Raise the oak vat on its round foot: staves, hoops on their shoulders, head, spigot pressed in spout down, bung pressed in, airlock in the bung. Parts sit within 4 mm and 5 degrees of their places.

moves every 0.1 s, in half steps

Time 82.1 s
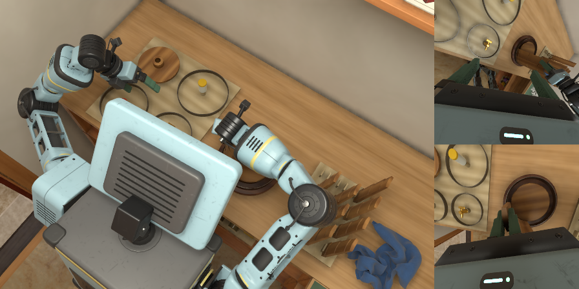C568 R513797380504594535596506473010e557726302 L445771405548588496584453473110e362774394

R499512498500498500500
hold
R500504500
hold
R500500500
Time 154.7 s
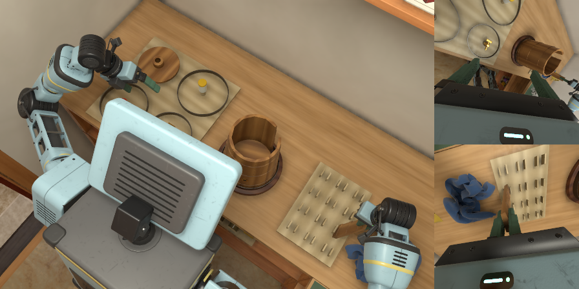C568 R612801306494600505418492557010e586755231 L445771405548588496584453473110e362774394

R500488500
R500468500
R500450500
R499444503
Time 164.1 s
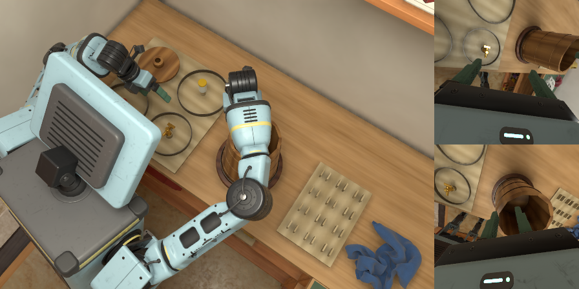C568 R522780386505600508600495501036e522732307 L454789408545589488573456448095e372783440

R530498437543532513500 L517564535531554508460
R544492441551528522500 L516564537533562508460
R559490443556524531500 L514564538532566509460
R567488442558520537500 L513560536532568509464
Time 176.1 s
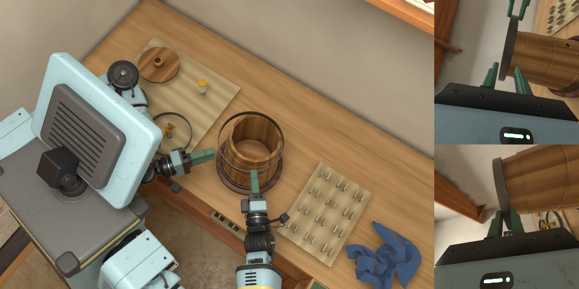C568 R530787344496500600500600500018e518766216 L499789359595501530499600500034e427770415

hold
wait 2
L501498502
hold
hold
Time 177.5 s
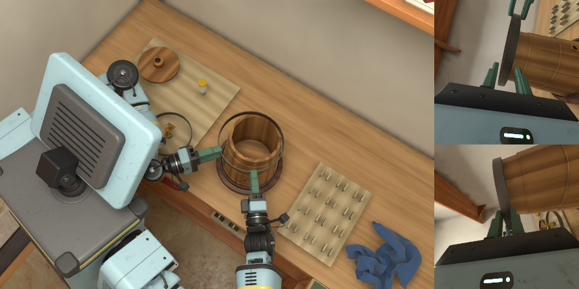C568 R530787344496499600500600501018e518766216 L505789361595500530500600500034e428769415

hold
hold
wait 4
L500500500500500500466
hold
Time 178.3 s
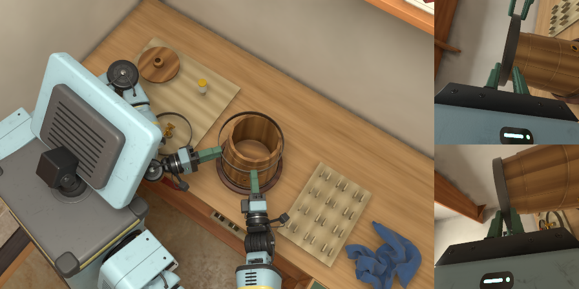C568 R530787344496500600500600500018e518766216 L505789361595500530500600500019e428769415

hold
hold
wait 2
R501496502 L501496502
R505494506503500500500 L504492507
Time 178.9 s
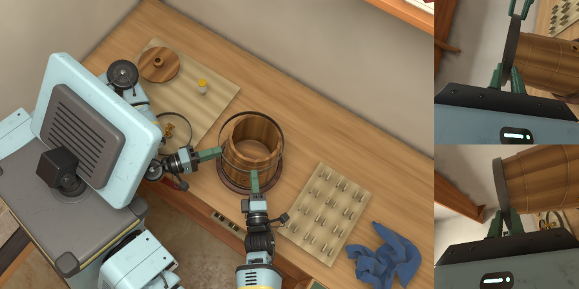C568 R530786344496500600500600500018e518766216 L505789361595501530499600500018e428769415

R510494515 L509494513
R514498519 L514498519
R516504518 L514504517502500499500
R512512514 L512510514
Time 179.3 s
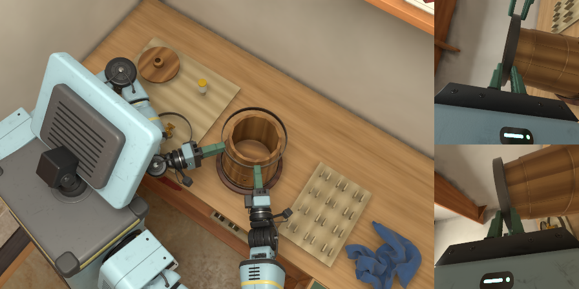C568 R533787348495498600500600502018e520767219 L508789365595500530499600500018e426768416

R507534508500500500500 L505532506500500500500
R501556502 L501554502e503528495
R500570500 L500568500e505536490
R500574500498500501500 L500572500498500501500e502542490
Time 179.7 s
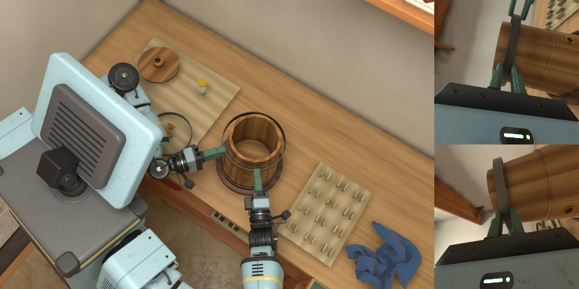C568 R533799348495498600500600502018e522771222 L508801365595501530499600500018e426774416

R500574500 L500574500e500544487
R500576500497500500500 L500574500e500544487
R500576500 L500574500e498542486
R500578500496500501500 L500576500500500503500e498544486
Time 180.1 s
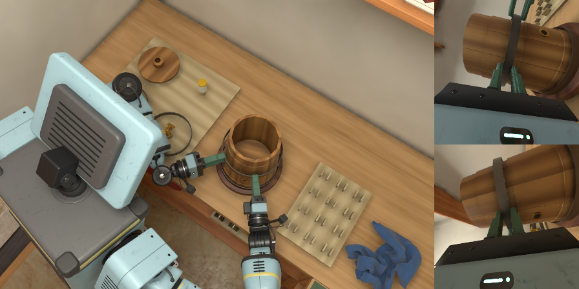C568 R533815349495499600499600501018e524777227 L508817365595502530498600499018e426784413

R500574500 L500574500e497542484
R498574501 L498574501e498542483
R498562501 L498562501e497534484
R500552500 L500552500e498528486
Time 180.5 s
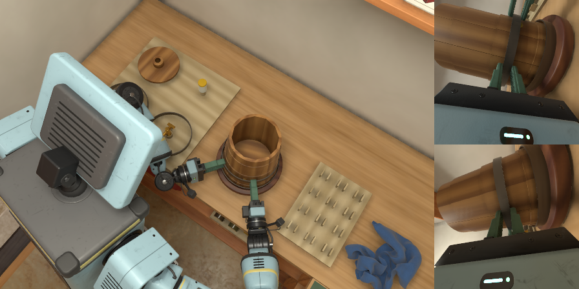C568 R533830349495500600498600499018e525783232 L508832365595503530498600498018e425792410

R500538500 L500538500e500520487
R500530500497500500500 L500530500501498502500
R500516500 L500516500
hold
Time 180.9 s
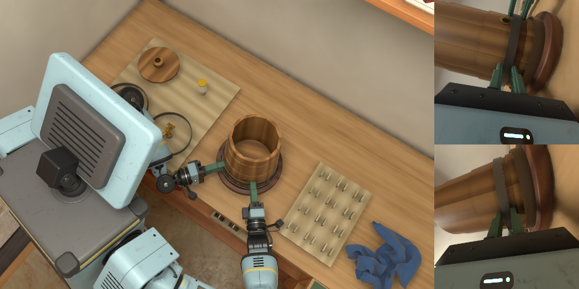C568 R533835349495501600498600499018e526786234 L508837365595503530498600498018e425796408

L500502500501500502500
hold
L500500500
R500500500500500500515 L500500500500500500515
R500500500500500500505 L500500500500500500505
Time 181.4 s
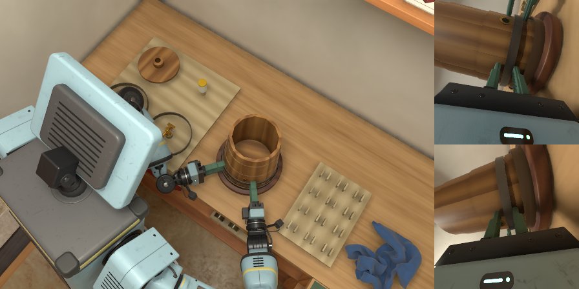C568 R533835349495501600498600499031e526786234 L508837365595502530498600498031e425796408

R500500497 L494500500
R502502477 L474504494500500503500
R502490453 L451492489500500503500
R505472448500496500500 L444476496497500508500e485482529
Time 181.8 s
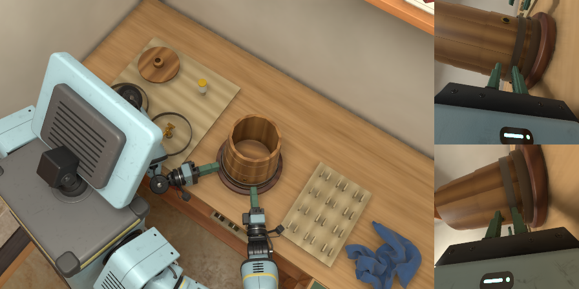C568 R534834342495502600498600498023e525784231 L501836363595505530496600497023e423797409

R509450461502492499500 L450454512493500514500e483458544
R514420480502486499500 L458426534491500521500e473432560
R518396493502482499500 L460408548489498528500e461410571
R517380496502480499500 L461398552488498532500e452396570
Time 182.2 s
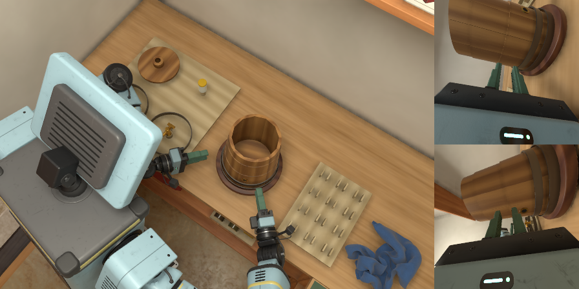C568 R537815338484500599499600499023e523774223 L492820371593523530479597490023e417783422

R517380496502480499500 L459398551488500535500e443390565
R516384500502480499500 L457400551486500536500e432386556
R514390507502482499500 L455404552486500536500e423386545
R507418520503488500500 L450418559487498537500
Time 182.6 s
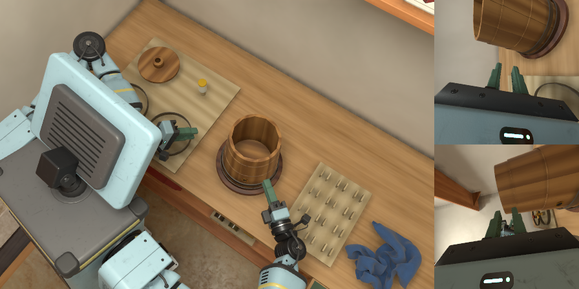C568 R540791339471500596501600500023e521768220 L482799383583550526454587481023e403759434

R498452531 L444436567486498539500
R495476525 L439460574486498536500
R498492510500500500500 L436488579486498536500
L433522584485498537500e392488516
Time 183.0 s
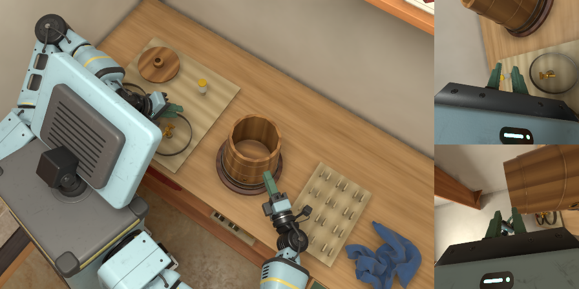C568 R539787343470499595500600501023e523768223 L469793399565573521433569472023e380747440

R500500500 L431548586484498540500
L430570584486496541500
L430582581486496541500
L432586580486498541500
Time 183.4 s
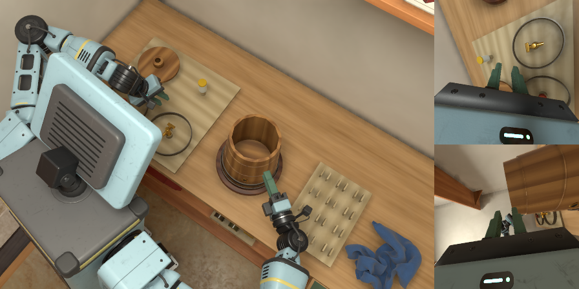C568 R539787343470499595500600501023e523768223 L453809417540591513417542464023e363750442

L433584579487498540500e467522502
L433584579487498537500e476520500
L433582579489496536500
L436584576491496532500
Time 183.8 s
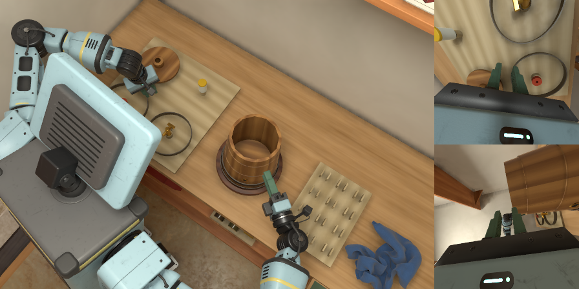C568 R539786343470499595500600501023e523767223 L439827434513599504410514460023e357755442

L440590571491498529500
L455584555494500521500
L473576534498500513500e513522502
L489548515
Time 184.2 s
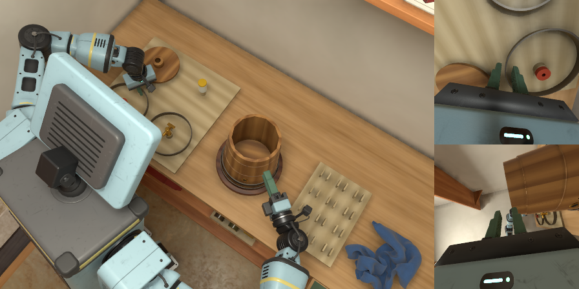C568 R539787343470499595500600501023e523767223 L430845444499600500409499459023e357762442

L497516505501498502500
hold
L500500500500500500500
hold
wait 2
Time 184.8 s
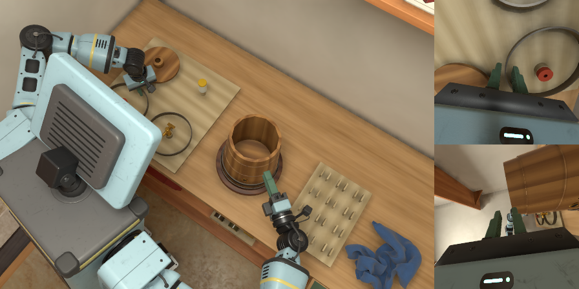C568 R539786343470499595500600501023e523768223 L430845444499600500409499459023e358763443

hold
L500516500
L501534502
L501542502
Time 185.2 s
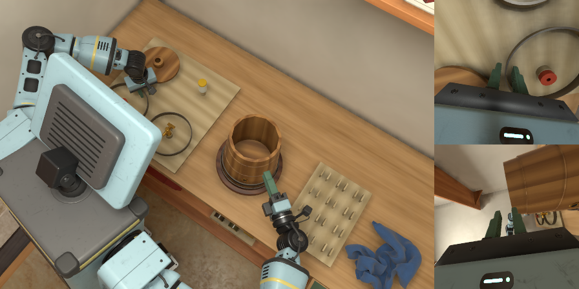C568 R539787343470499595500600501023e523768223 L430850444499600500409499459023e359764443

L501536502501500502500
L499522498
L499508498500500500500
hold
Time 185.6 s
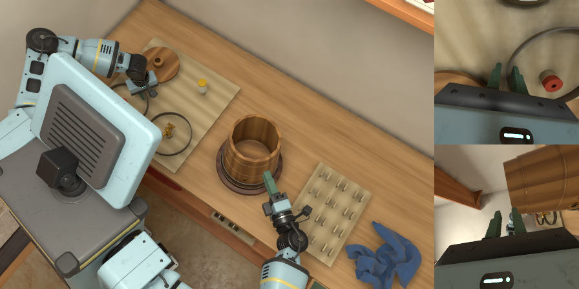C568 R539786343470499595500600501023e523768223 L430854444499600500409499459023e360766443

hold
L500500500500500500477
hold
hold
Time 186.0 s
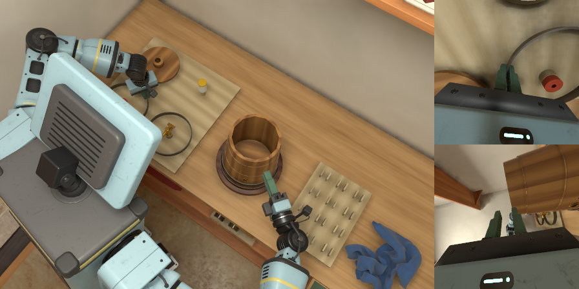C568 R539786343470499595500600501023e523768223 L430854444499600500409499459003e360766443

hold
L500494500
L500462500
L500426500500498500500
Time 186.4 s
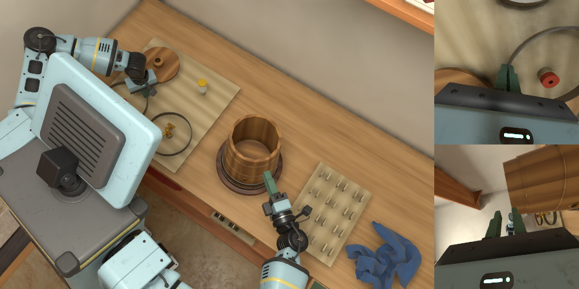C568 R539787343470499595500600501023e523768223 L430849444499600500409499459003e359765443

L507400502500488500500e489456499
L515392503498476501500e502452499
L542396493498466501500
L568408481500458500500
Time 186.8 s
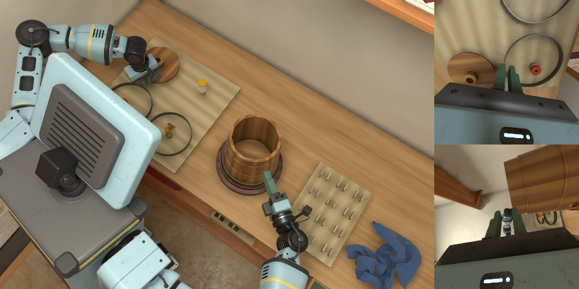C568 R539786343470499595500600501023e523767223 L436826443499600500419499441004e359756442

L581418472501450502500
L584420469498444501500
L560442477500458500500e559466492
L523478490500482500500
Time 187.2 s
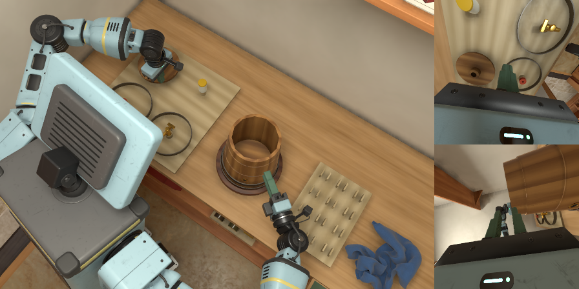C568 R539787343470499595500600501023e523768223 L451813438498600501442500418000e374749441

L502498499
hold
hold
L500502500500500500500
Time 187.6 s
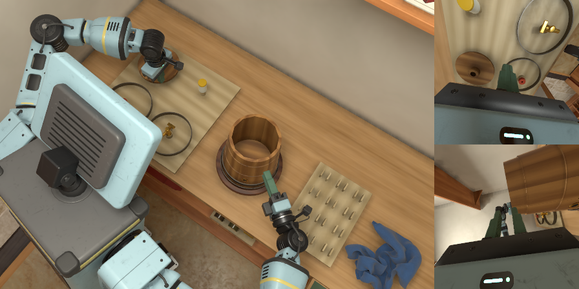C568 R539786343470499595500600501023e523768223 L451813438499600500443499418000e375748441

hold
L500500500
R500500494500500500511 L493510504500504500523
R504500483 L478534511500514500500
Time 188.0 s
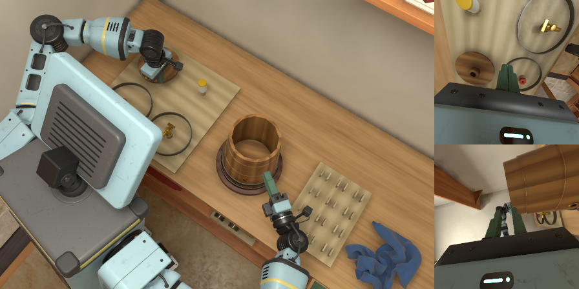C568 R539787342470499595500600501030e523768222 L450814439499600500441499419007e374749441

R505500485 L462558517500526500500
R498500504 L449576523500538500500
R494500518 L443586526500546500500
L444592524500548500500e457536503
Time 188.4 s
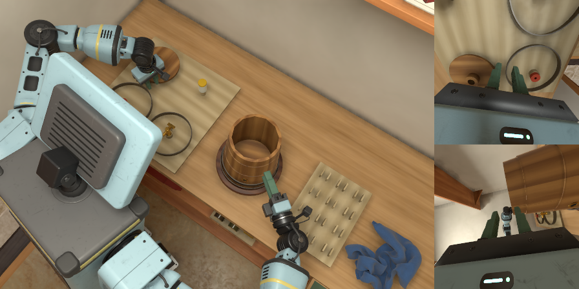C568 R539787343470499595500600501034e523768222 L439831444498600500420499440023e366757443

L458588518500540500500e469530501
L472576511500524500500e484528500
L487554506500510500500e496522501
L497526503
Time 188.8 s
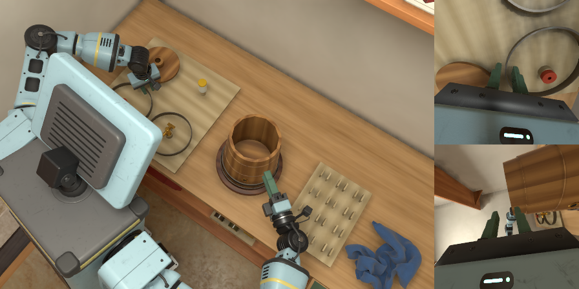C568 R539787342470499595500600501034e523768223 L433846446498600500411499454023e362763443

L500506500
hold
hold
L500516500
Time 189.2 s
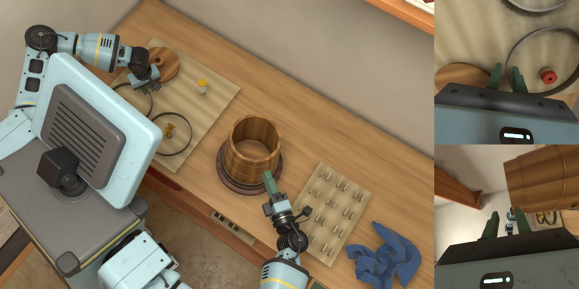C568 R539787342470499595500600501034e523768222 L433846446499600500411499454023e362763443

L501534502
L500542500
L500536500
L502522499
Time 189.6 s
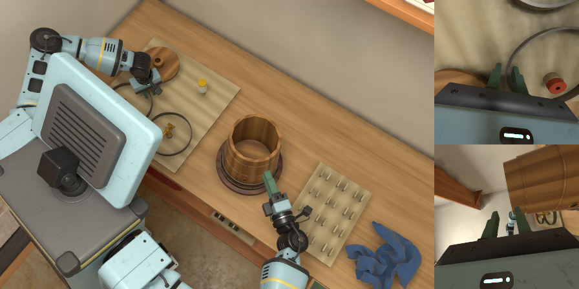C568 R539787342470499595500600501034e523768223 L433854446498600500411499454023e364767443

L500508500
hold
hold
L500500500499500498477
hold
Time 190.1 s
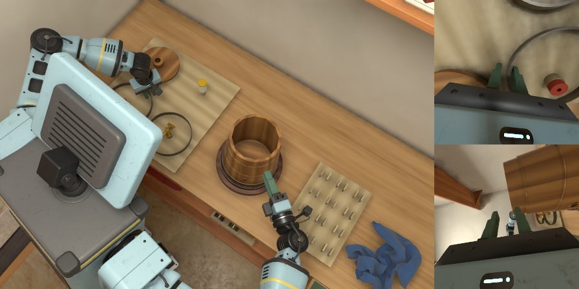C568 R539787342470499595500600501034e523768222 L433854446499600500411499454015e364767443

hold
hold
L500494500
L500464500
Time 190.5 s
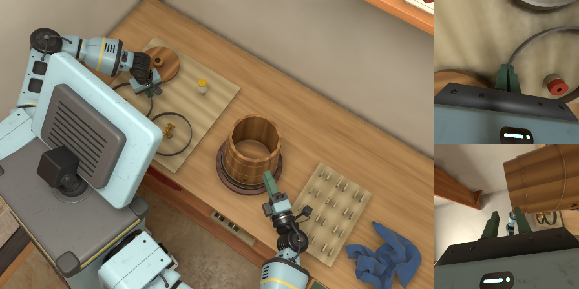C568 R539787342470499595500600501034e523768223 L433854446499600499411499454003e363767443

L501428502501498502500e489464499
L504402502501490502500e492454499
L513394500498478501500e499454498
R500502500 L536398490498466501500
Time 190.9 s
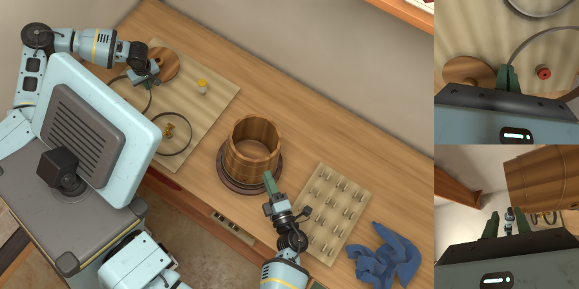C568 R539787342470499595500600501034e523768223 L434836446499600500415500447003e361759443

L564402482500458500500
L576414472498452501500
L579418466498448501500
L574420463498446501500e572456485
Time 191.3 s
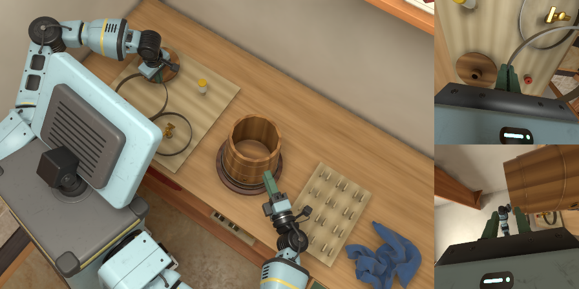C568 R539787343470499595500600501034e523768223 L450816441499600500440500420003e374751442

L565426462500444500500e567454482
L560428462500444500500e560458480
L557432456498444501500e557462477
L556432452497444500500e556460473
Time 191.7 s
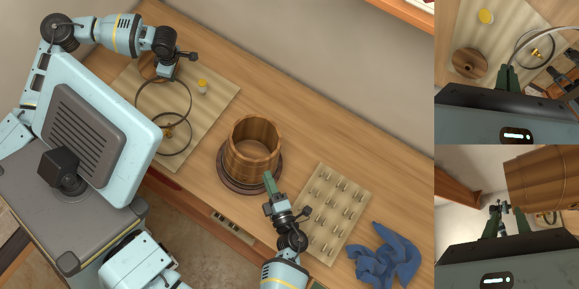C568 R539787343470499595500600501034e523768222 L463801433499600501478500402003e387742437

L556436446499446498500
L560442441500446500500
L566454432498444501500
L574466423497444500500e577474449
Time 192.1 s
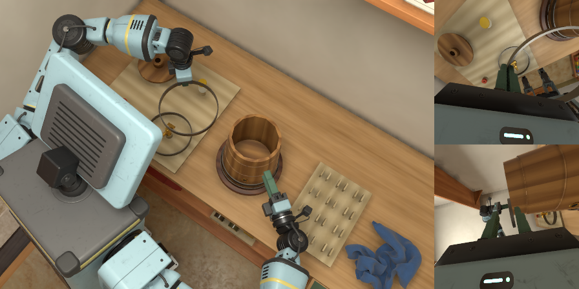C568 R539786342470499595500600501034e523768222 L477788420499600501520501402003e401734429

L581478414499446498500e582478439
L586490413499450498500e586486431
L589500413499454498500
L591504416499458498500
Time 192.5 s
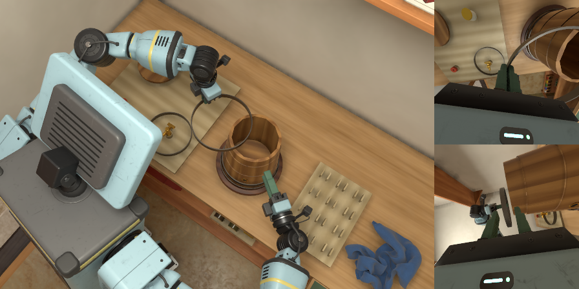C568 R539786342470499595500600501034e523768223 L495785402499600500556501417003e420731414

L591508419499466498500
L581508435499478498500
L564506455500490497500
L536502480500496497500
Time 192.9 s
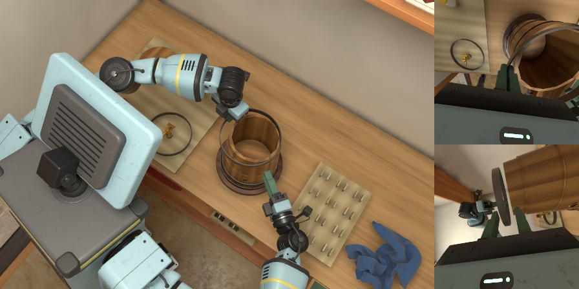C568 R539787342470499595500600501034e523768223 L512787387499600500570501429003e436737395

hold
L500498503
hold
L500500500499500498500
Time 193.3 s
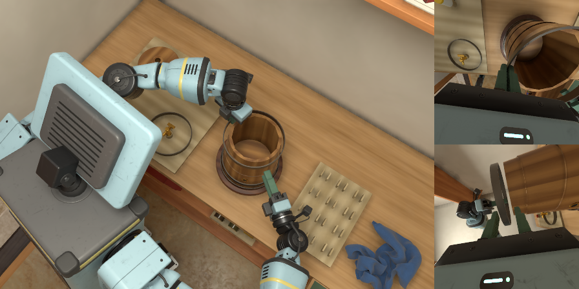C568 R539786343470499595500600501034e523768223 L514787387499600501570501429003e437738393

R498502504 L500502500497500497500
R498502510 L500506500
R496500511 L498510501497500497500
R496500511 L500512500
